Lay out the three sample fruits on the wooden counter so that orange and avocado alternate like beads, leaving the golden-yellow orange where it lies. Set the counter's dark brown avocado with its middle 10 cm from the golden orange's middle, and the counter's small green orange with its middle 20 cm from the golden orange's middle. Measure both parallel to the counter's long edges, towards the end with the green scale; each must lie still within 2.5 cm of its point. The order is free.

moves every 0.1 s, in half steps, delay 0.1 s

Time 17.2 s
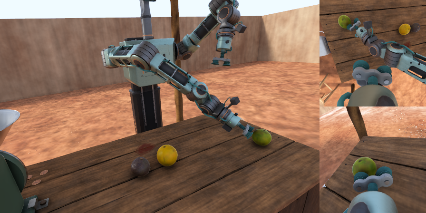C520 R585587394572551452444501417000e486510432 L563524427480596479402480500040e596457507

R509504494
hold
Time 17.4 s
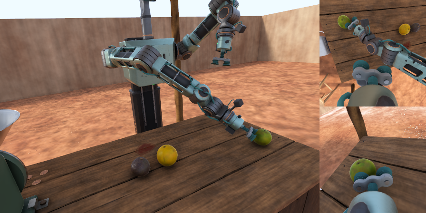C520 R587588393572551453445500417000e488513433 L563524427480596479402480500040e596457507

hold
hold
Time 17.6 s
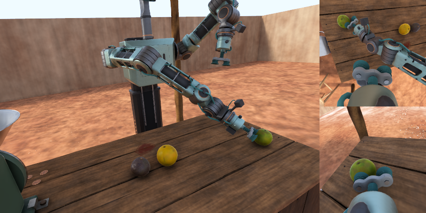C520 R587588393573550453446501416000e488514433 L563524427480596479402480500040e596457507

R492478497
R480452494
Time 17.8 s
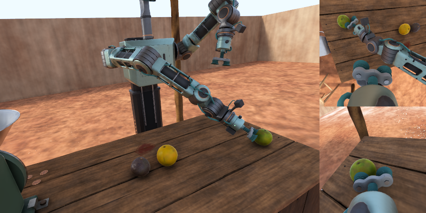C520 R587588393573550454446501416000e488514433 L563524427480596479402480500040e596457507

R462426488499508502500
R443416485499512502500
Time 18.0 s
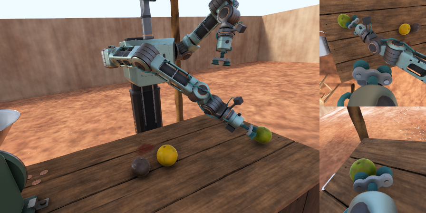C520 R585584392573550454446501416000e486509431 L563524427480596479402480500040e596457507

R423420481499516502500
R413428479499518502500e436416480
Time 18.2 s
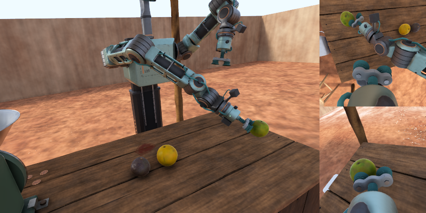C520 R579575391572551452444501417000e480500428 L563524427480596479402480500040e596457507

R404440478499522502500e437424486
R399450477499524502500e437436489
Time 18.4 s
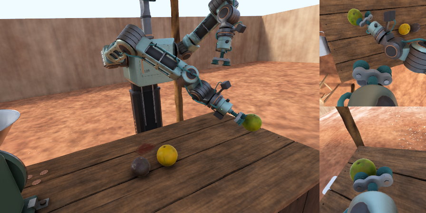C520 R570567389570551449440501420000e472491425 L563524427480596479402480500040e596457507

R395460476499526502500
R392466474498526503500
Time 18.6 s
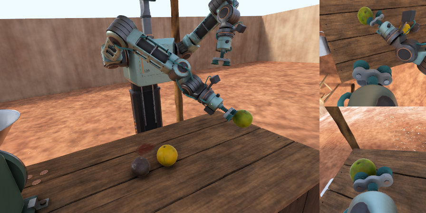C520 R559562386566551445435502424000e465484424 L563524427480596479402480500040e596457507

R390472473498526503500
R390478473501526503500
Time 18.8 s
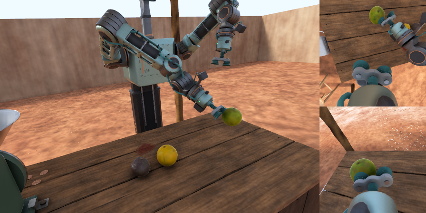C520 R548558384561551440429501429000e457479422 L563524427480596479402480500040e596457507

R389486475501526503500
R387490474499524502500e438476501
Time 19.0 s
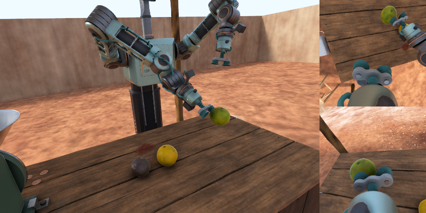C520 R536555381557551436424502435000e448476421 L563524427480596479402480500040e596457507

R387494474498524503500e437480503
R387498474499526504500e437486503
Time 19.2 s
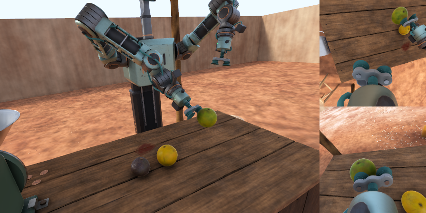C520 R525554378552551432420502440000e440473421 L563524427480596479402480500040e596457507

R387504474501526503500e440494503
R387508474501526503500
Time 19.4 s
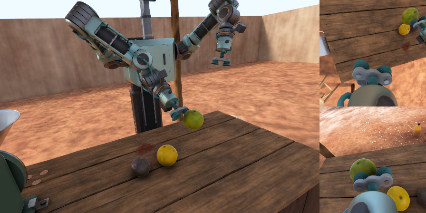C520 R513554375547552428416501446000e432472421 L563524427480596479402480500040e596457507

R387514474499526504500
R390520473498526503500
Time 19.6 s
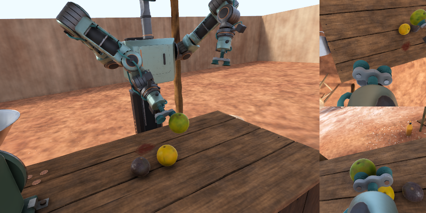C520 R501554372541552425412502453000e423472422 L563524427480596479402480500040e596457507

R392526474499524502500
R393534475501524503500
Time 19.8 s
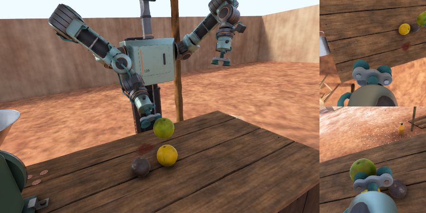C520 R489556369535552422408501460000e416473422 L563524427480596479402480500040e596457507

R394540474501526503500
R398548476499526504500
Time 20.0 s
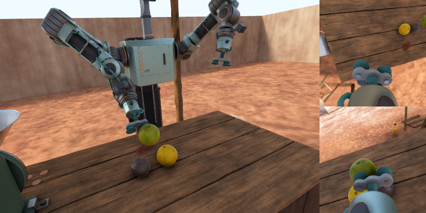C520 R478560367530552420406502466000e408476423 L563524427480596479402480500040e596457507

R405560479499522504500
R414568480501518503500e477540494
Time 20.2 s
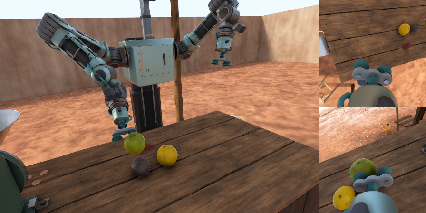C520 R467565364523553418403502474000e403479423 L563524427480596479402480500040e596457507

R429574483499514502500e490542490
R444574486498510503500e503546485
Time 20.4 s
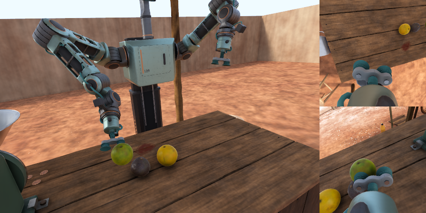C520 R457572362519553417402502479000e399483423 L563524427480596479402480500040e596457507

R464564492
R481546496
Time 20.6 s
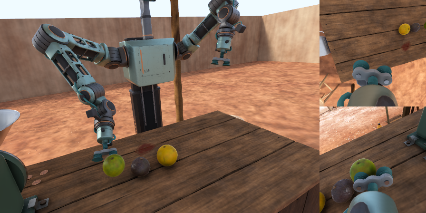C520 R451580360517553417402501481000e398488422 L563524427480596479402480500040e596457507

R491524499
R497508501
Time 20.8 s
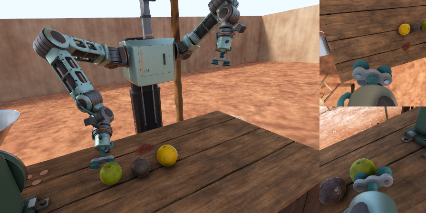C520 R449586359516553417402501481000e399492421 L563524427480596479402480500040e596456507

R499502502501506503500
R499500502499508504500
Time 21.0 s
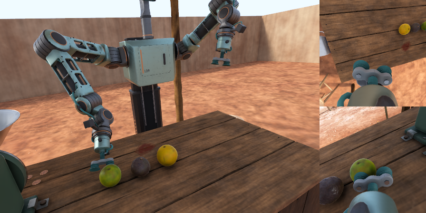C520 R449587359516553417402501481000e399492421 L563524427480596479402480500040e596456507

hold
hold
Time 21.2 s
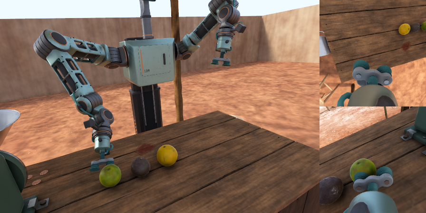C520 R449587359515553417402501483000e399492421 L563524427480596479402480500040e596456507

hold
R496500499499508504500
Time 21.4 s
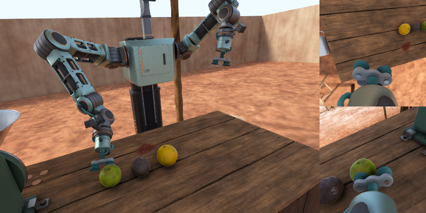C520 R449587359515553416401501483000e399492421 L563524427480596479402480500040e596456507

R492502497
R492506497
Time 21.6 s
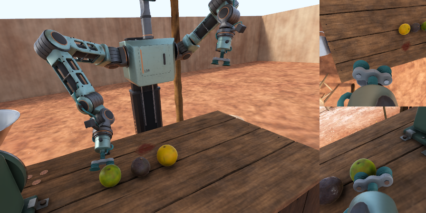C520 R449587359514553416401500484000e400492420 L563524427480596479402480500040e596456507

R494508498
R496508499
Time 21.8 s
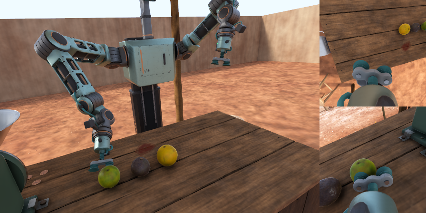C520 R448587359513553416401500484000e400493420 L563524427480596479402480500040e596456507

R500500500
R498498499
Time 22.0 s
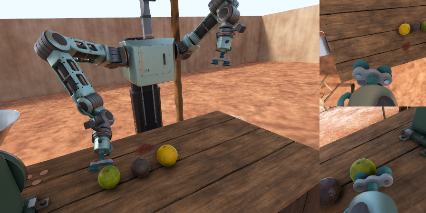C520 R448588359514553416401500484000e400493420 L563524427480596479402480500040e596456507

hold
R497500501
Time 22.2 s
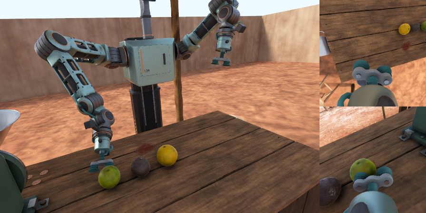C520 R448587359513553416401500484000e400493420 L563524427480596479402480500040e596457507

hold
hold
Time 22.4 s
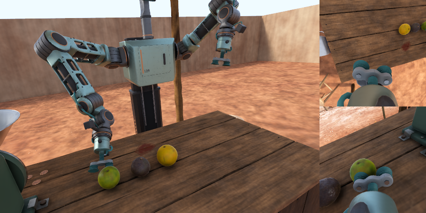C520 R448587359513553416401500484000e400493420 L563524427480596479402480500040e596457507

R498500499500500500530
hold
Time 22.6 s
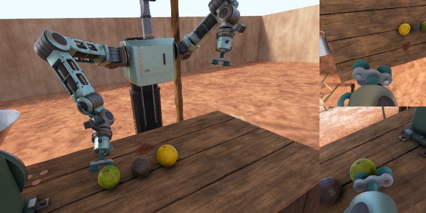C520 R448587359513553416401500484000e400493420 L563524427480596479402480500040e596456507

R497500501
hold
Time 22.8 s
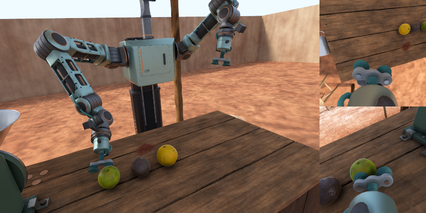C520 R448587358515553417402501482000e399493421 L563524427480596479402480500040e596456507

hold
hold
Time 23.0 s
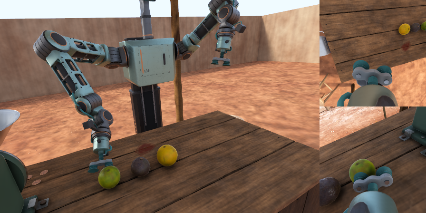C520 R448587359514553416401500483040e399493421 L563524427480596479402480500040e596456507

hold
R499484509
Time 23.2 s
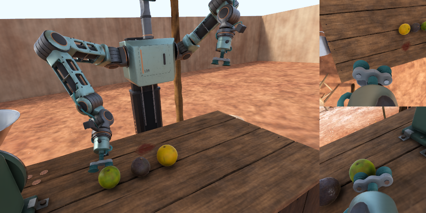C520 R448587359514553416401500484040e399493420 L563524427480596479402480500040e596456507

R497464522
R496438538
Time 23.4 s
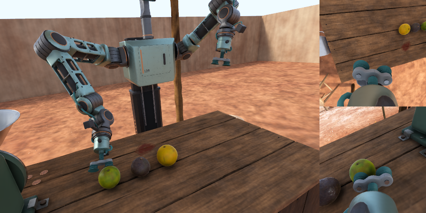C520 R448586359513553416401500484040e399492421 L563524427480596479402480500040e596456507

R494420552
R496414555
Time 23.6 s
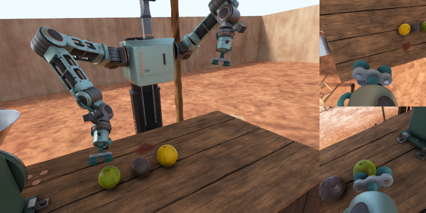C520 R447580363513553416401500484040e394488424 L563524427480596479402480500040e596457507

R497418554
R498436542
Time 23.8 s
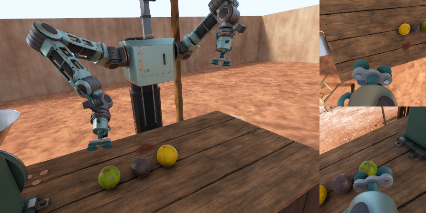C520 R446571369513553416401500484040e389483429 L563524427480596479402480500040e596457507

R497454529501502498500
R499476516
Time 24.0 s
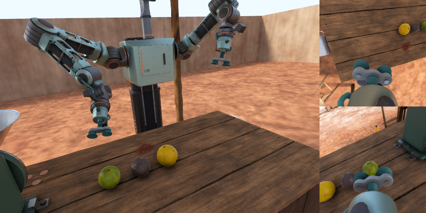C520 R446563374514553416401500484040e385479432 L563524427480596479402480500040e596457507

R498492506
hold
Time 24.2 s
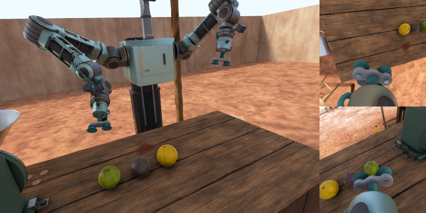C520 R446560376514553416401501484040e384477434 L563524427480596479402480500040e596457507

hold
hold
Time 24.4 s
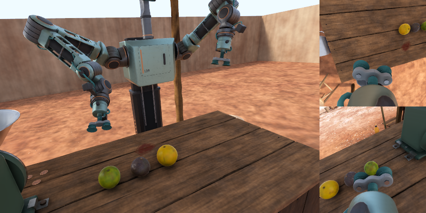C520 R446560376513553416401501485040e384477434 L563524427480596479402480500040e596457507

hold
hold
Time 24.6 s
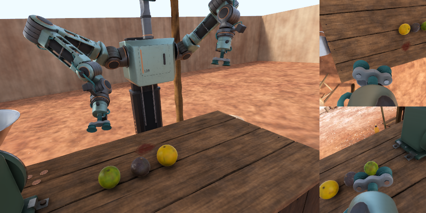C520 R446560376513553416401500485040e384477434 L563524427480596479402480500040e596456507

hold
hold
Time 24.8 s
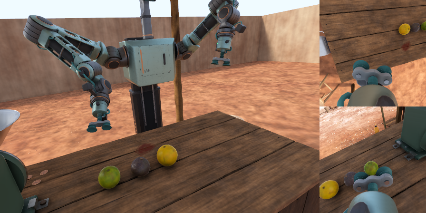C520 R446560376513553416401500485040e384477434 L563524427480596479402480500040e596456507

hold
hold
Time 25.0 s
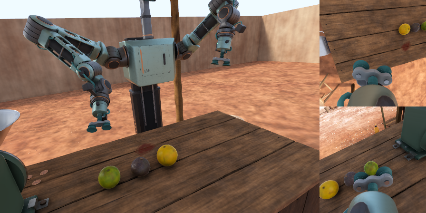C520 R446560376513553416401500485040e384477434 L563524427480596479402480500040e596456507

done
